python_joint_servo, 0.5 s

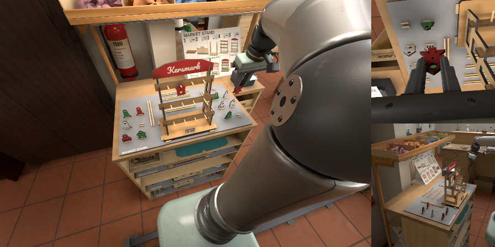R joints 17 -5 -16 103 5 72 -33, 394 -206 242, 20 -1 -98, 0 100 -1, 20. Torso joints 394. Base. Camera 6 129 551, 62 -18 -76, -28 -96 0
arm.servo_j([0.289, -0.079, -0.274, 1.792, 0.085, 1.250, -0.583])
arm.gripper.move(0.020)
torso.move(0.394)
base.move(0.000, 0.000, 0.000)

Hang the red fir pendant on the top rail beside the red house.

arm.servo_j([0.167, -0.168, -0.086, 1.852, 0.032, 1.283, -0.257])
arm.gripper.move(0.000)
